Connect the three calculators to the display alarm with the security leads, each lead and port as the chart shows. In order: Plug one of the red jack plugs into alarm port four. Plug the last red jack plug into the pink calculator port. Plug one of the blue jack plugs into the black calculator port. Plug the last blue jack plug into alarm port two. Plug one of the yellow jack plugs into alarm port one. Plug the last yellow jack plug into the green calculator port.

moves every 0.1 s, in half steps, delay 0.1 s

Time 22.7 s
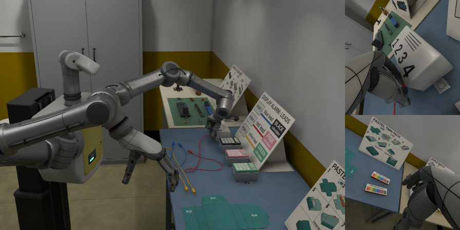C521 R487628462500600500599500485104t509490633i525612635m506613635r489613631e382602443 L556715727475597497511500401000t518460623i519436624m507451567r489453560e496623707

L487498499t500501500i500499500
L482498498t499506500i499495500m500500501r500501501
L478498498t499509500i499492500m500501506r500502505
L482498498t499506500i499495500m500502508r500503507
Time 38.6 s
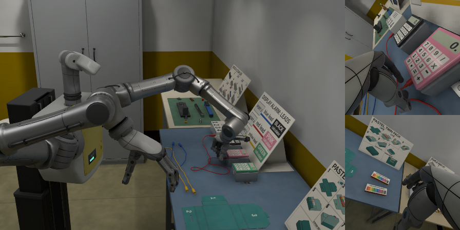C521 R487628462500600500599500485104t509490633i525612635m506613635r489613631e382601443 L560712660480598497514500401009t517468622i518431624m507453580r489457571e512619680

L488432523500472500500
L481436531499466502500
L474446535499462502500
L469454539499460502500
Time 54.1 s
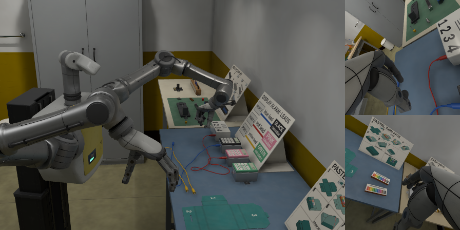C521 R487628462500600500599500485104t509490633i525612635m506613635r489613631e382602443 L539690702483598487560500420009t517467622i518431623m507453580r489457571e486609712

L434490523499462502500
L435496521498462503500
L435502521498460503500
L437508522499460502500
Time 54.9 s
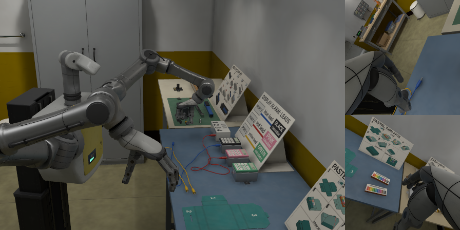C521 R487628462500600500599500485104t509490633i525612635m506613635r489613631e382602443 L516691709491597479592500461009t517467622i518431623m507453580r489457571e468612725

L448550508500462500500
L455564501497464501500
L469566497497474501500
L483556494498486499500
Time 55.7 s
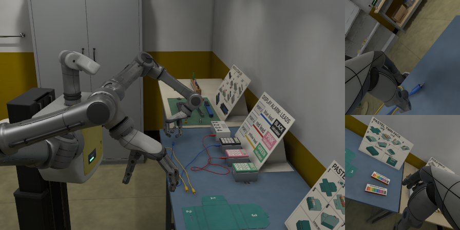C521 R487628462500600500599500485104t509490633i525612635m506613635r489613631e382602443 L504710710498597475600501494009t517467622i518431623m507453580r489457571e461616730

hold
L499516497
L499534497501502498500
L499542494
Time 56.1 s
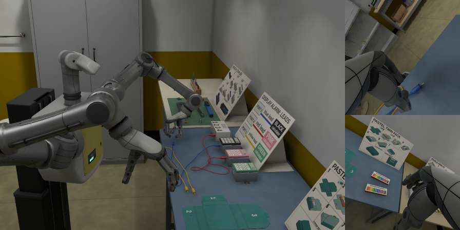C521 R487628462500600500599500485104t509490633i525612635m506613635r489613631e382602443 L504713709498597475600500494009t517467622i518431623m507453580r489457571e463617729

L498538496
L498532496500502500500
L497524498
hold
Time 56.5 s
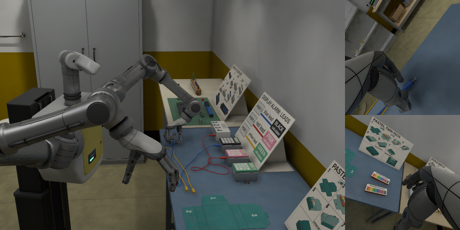C521 R487628462500600500599500485104t509490633i525612635m506613635r489613631e382602443 L504720709498597475600500493009t517467622i518431623m507453580r489457571e466619729

hold
hold
Lt500498500
Lt501495500i501504501
L498500499
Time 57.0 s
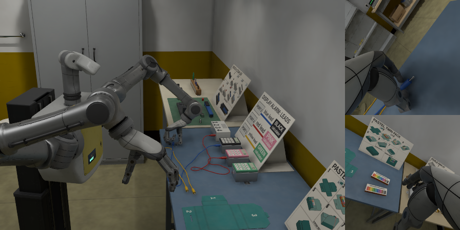C521 R487628462500600500599500485104t509490633i525612635m506613635r489613631e382602443 L504721709498597475600500492009t517467622i518431623m507453580r489457571e466620728

Lt501495500
Lt501495500i500505500
Lt501495500
Lt500499500i500502500
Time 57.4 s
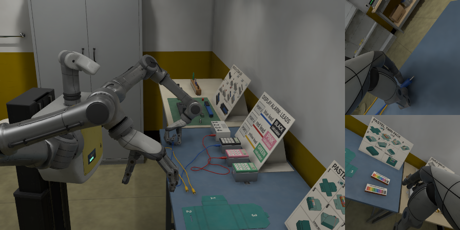C521 R487628462500600500599500485104t509490633i525612635m506613635r489613631e382602443 L504721708498597475600500492001t518461622i519435623m507453580r489457571e466620728

Lt501491496i502509496m500500498r500500499
Lt502481491i504518490m500500496r500500497
Lt503474486i505524484
Lt503475487i505523485m500500497r500500497
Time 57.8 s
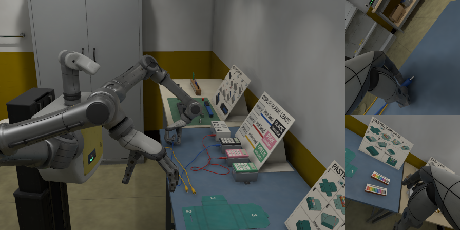C521 R487628462500600500599500485104t509490633i525612635m506613635r489613631e382602443 L504721708498597475600500492000t518459622i519438623m507453578r489456570e466620728

Lt503474487i505523486m500500497r500500497
L497496501t503474487m500500497r500500497
L499480502500502500500t503474487m500500497r500500497
L502460504500506500500t503475487m500500497r500499497
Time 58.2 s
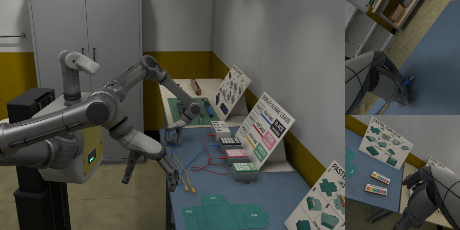C521 R487628462500600500599500485104t509490633i525612635m506613635r489613631e382602443 L504721709498597475600500492000t518458622i519438622m507453574r489456565e466619729

L511442509500516500500t502479490i504519490m500500497r500499497
L523436516500526500500t501485493i503514493m500500497r500499497
L534444525502534501500t501482492i503516492m500500497
L541458530502538501500t502479490i504519490m500499498r500499498
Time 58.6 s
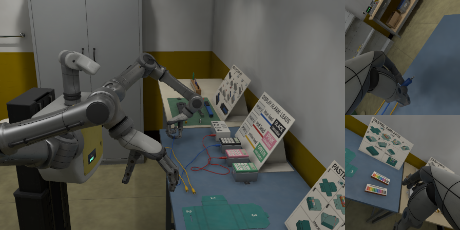C521 R487628462500600500599500485104t509490633i525612635m506613635r489613631e382602443 L506711711496597475598500482000t518458622i519438623m507453570r489455562e464617729

L546468533502540501500t502477488i503521487r500498499
L548476536503540499500t503474486i505523485m500498499
L550480538501540498500t503474486
L547482538501540498500t503474486
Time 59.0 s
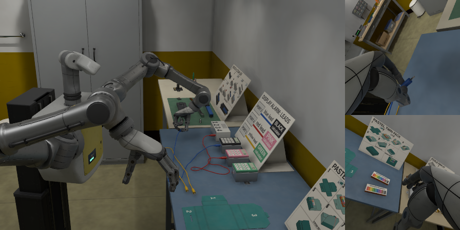C521 R487628462500600500599500485104t509490633i525612635m506613635r489613631e382602443 L515704718489597478590500456000t518458622i519438623m507452568r489453560e470616726

L549486539503540499500t503474486
L549488539503538499500t503475486
L551490539503538499500t503475486
L550494538503540499500t503475486
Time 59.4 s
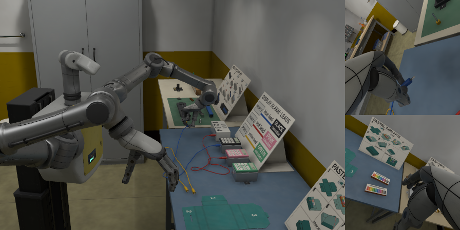C521 R487628462500600500599500485104t509490633i525612635m506613635r489613631e382602443 L525701726483597481574500433000t518458622i519438623m507451568r489453560e475616722

L550496538501540498500t503475486i505523486
L547498538501540498500t503475486
L547502538502540497500t503474486
L545508537502540497500t503474486
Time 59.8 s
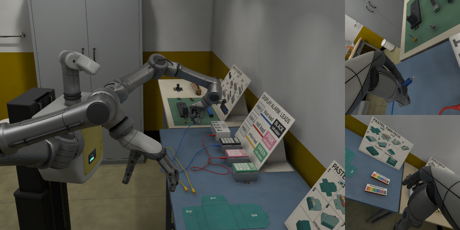C521 R487628462500600500599500485104t509490633i525612635m506613635r489613631e382602443 L537700735478597487550500413000t518458622i519438623m507451568r489453560e481617719

L542514535501540498500t503475486
L538522533503540499500t503475486
L531538526502538497500t503474486
L522552521502534497500t503474486
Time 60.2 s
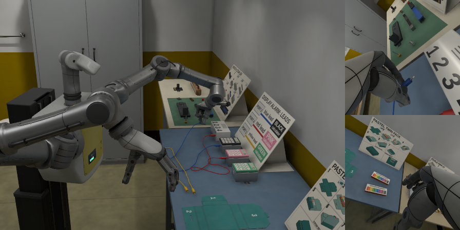C521 R487628462500600500599500485104t509490633i525612635m506613635r489613631e382602443 L545704743476597494524500403000t518458622i519438623m507451568r489453560e484619717

L511554513501522498500t502474486e511518493
L501544506501512498500t502474486
L497526501t502474486
Lt502474486
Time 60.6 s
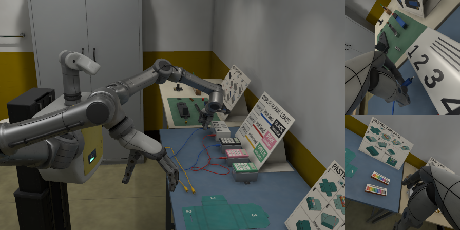C521 R487628462500600500599500485104t509490633i525612635m506613635r489613631e382602443 L548714745476597498510500401000t518458622i519438623m507451568r489453560e486622716

Lt502474486
Lt502474486
L500498500t502474486
L507498500501498498500t502474486
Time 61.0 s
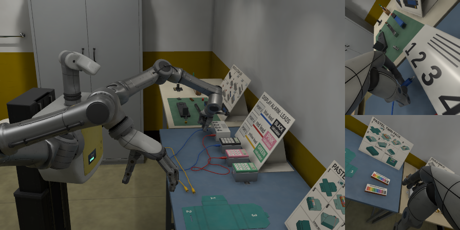C521 R487628462500600500599500485104t509490633i525612635m506613635r489613631e382602443 L547715745476597498510500400000t518458622i519438623m507451568r489453560e486622716

L513496498501496498500t502474486
L514496497t502474486
L513498498t502474486
L512498500t502474486
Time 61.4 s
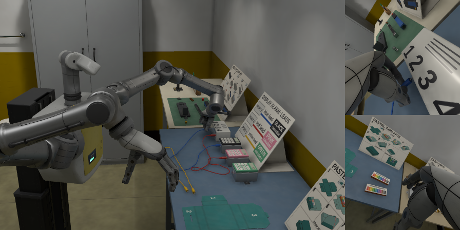C521 R487628462500600500599500485104t509490633i525612635m506613635r489613631e382602443 L550715745477597498512501401000t518458622i519438623m507451568r489453560e488624715

L510498504t502474486
L506498501t502474486
Lt502474486
Lt502474486
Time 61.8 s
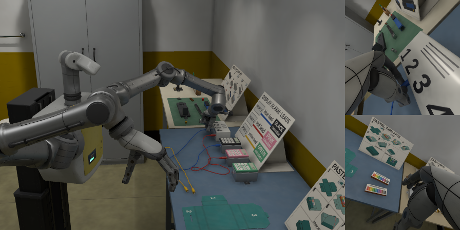C521 R487628462500600500599500485104t509490633i525612635m506613635r489613631e382602443 L552715745477597498512501401000t518458622i519438623m507451568r489453560e489625714

Lt502474486
Lt502474486
L504498500t502475486
L509496501t502475486
L513496501t502474486
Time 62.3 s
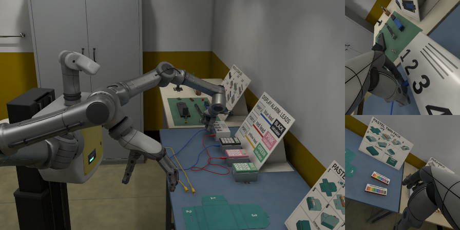C521 R487628462500600500599500485104t509490633i525612635m506613635r489613631e382602443 L552715745477597498512501401000t518458622i519438623m507451568r489453560e490625714

L515498502t502474486
L516498500t502474486
L519496500t502474486
L519496500t502474485
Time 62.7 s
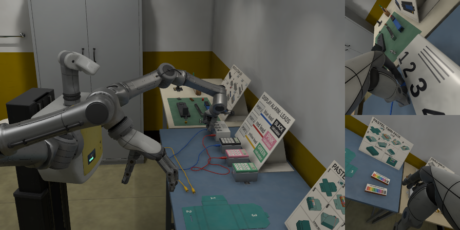C521 R487628462500600500599500485104t509490633i525612635m506613635r489613631e382602443 L554715746476597498512501401000t518458622i519438623m507451568r489453560e492627712

Lt503474486i505523484
L510498499t503474486
L500498500t503474486
Lt503474486i505524484
